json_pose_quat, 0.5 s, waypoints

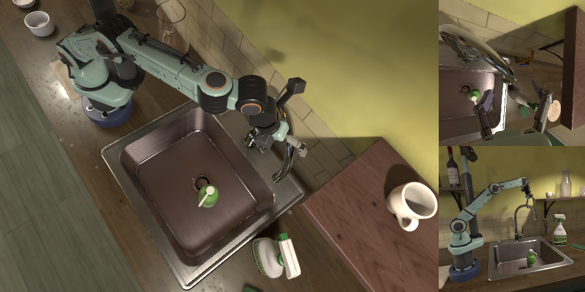R 92 571 359, -13 53 -84, 19 84 50, 73. Camera 344 462 847, -38 -4 -92, -34 94 10
{"arm": {"position": [0.092, 0.571, 0.359], "rotation": [0.087, -0.077, -0.956, -0.269], "gripper": 0.073}}

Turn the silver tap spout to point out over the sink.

{"arm": {"position": [0.086, 0.597, 0.320], "rotation": [0.087, -0.076, -0.956, -0.269], "gripper": 0.015}}
